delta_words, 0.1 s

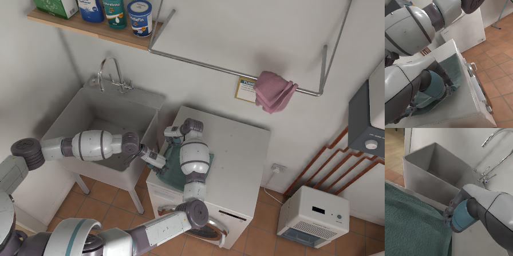R -69 1384 832, -1 100 0, -89 0 47, 0, tips 22 42 153, 33 59 154, 5 57 153. L -129 1347 635, 7 100 -1, -98 7 16, 0, tips 22 -50 154, 31 -71 155, 6 -70 154. Camera 2265, 3 83 56, 100 -4 0

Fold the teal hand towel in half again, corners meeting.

R right 0 open 9t499494500i497519501m500519502 L right 0t502473489i499519492m500508497
